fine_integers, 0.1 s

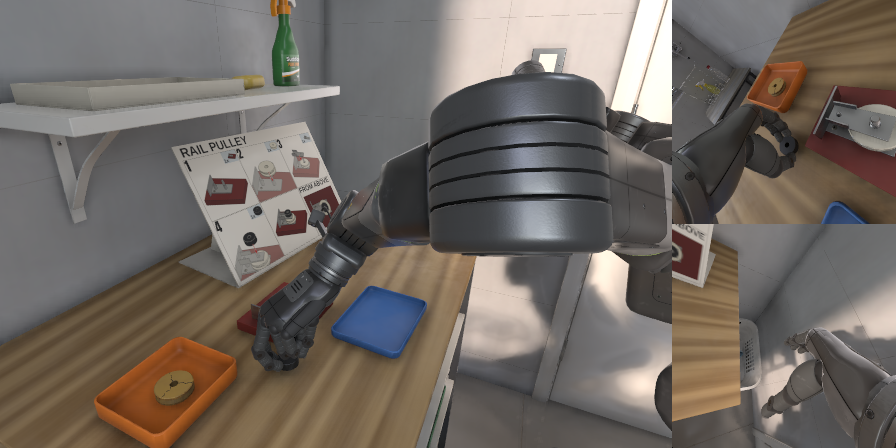R 566 -84 184, 0 0 -100, 100 0 0, 96, tips 15 -12 123, 21 106 124, 4 106 125, -13 107 122, -28 104 102. L 323 568 23, 0 0 -100, -6 -100 0, 24, tips 15 -28 124, 23 -68 125, 7 -67 125, -10 -42 56, -22 -42 51. Base. Camera -93 742 419, 79 -48 -39, -52 -86 0
56588,-8443,18373,22213,22211,-51,9600,1496,-1204,12306,2111,10564,12424,396,10632,12533,-1254,10668,12163,-2815,10436,10223,32258,56804,2251,-31355,996,8,2419,1528,-2814,12353,2349,-6766,12524,654,-6700,12451,-1035,-4197,5625,-2206,-4219,5085,0,0,0

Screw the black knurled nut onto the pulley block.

56596,-8456,18398,22222,22218,-51,9600,1492,-1200,12307,2112,10562,12425,393,10631,12533,-1256,10666,12164,-2816,10434,10224,32300,56798,2297,-31368,1018,-6,940,1605,-3978,12052,2246,-6196,12391,641,-6174,12285,-1056,-4217,5617,-2154,-4178,5104,4,-3,-3
